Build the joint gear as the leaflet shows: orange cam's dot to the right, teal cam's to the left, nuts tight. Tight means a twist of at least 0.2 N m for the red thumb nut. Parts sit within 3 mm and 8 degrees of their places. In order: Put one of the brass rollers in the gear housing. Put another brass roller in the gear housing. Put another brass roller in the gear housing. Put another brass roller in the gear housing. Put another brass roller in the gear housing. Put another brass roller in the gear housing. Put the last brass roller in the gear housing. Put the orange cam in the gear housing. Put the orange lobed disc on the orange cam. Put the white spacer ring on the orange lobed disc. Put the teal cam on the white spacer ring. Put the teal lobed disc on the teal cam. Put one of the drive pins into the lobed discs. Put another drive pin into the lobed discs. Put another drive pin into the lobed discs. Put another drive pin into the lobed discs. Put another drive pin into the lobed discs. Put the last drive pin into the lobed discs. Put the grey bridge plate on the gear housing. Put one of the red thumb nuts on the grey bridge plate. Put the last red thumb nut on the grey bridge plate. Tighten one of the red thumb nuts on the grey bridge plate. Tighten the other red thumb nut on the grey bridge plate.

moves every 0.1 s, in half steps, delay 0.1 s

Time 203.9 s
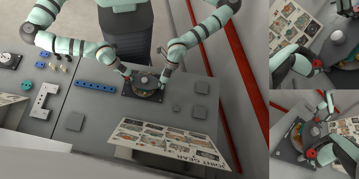C570 R483713345500600500585500447017t509524604i520554605m504553604e392648366 L528713336500600500539500592018t515476604i520445605m505446605e594652401

R499498502499520502500t509528489i498487496m501490496 L497498503500518500500t499471487i498514495
R499500502499520502500t509526490i498488496m501491496 L497496503499518502500t498472488m500512495
R499500502500518500500t510524491 L496496502500520500500
R499500502500518500500t510523492i497490497m500491497 L496498502500520500500t496472488
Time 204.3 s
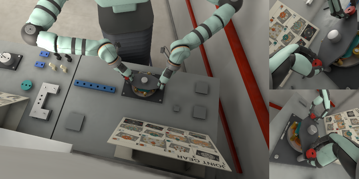C570 R483713345500600500577500436017t508524604i521554605m505554605e393650366 L528713336500600500551500586018t517476604i520445605m504446605e595650401

R499500502500520500500t511523492 L496496505500520500500t495471487i498515495
R499498502500520500500 L497496503500520500500
R499498502500518500500t512524492i497489496m499490496 L500498500500520500500t495472488i498513496m501514494
R498500499500518500500t509524491i497488496e512498495 L500498500500520500500
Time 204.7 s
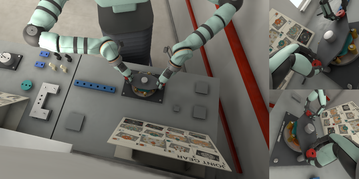C570 R483713345500600500567500426018t511524604i521554605m506555605e395651365 L527713336500600500563500578017t517475604i521447605m504445605e595649401

R498500499500520500500t508525491m499489495 L500498500500520500500
R497498500500520500500t508526490 L500498500500518500500t493474489i497511496m501513494
R498498499500518500500t508528489i497486495m500488495 L500498500500520500500t491475489
R498500499500518500500t508528488m500487494 L499498502501520498500t490476490i498510496m500512495
